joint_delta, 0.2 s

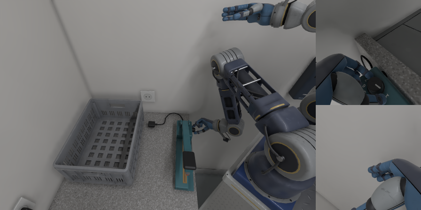R joints 2 -32 17 141 6 -9 93, 554 4 614, 67 73 -15, 72 -68 -10, 81, tips 13 -10 103, 18 89 104, 3 90 105, -11 90 102. L joints -24 76 16 131 -132 91 110, 556 41 36, 43 77 -47, -82 55 15, 20, tips 12 -16 104, 13 -61 105, 6 -37 56, -9 -35 49. Torso joints 759. Camera 287 536 753, 54 -46 -70, -65 -76 -1

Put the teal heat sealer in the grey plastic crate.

L497498504502506502500499t501500500i499500500m500500505r501502504
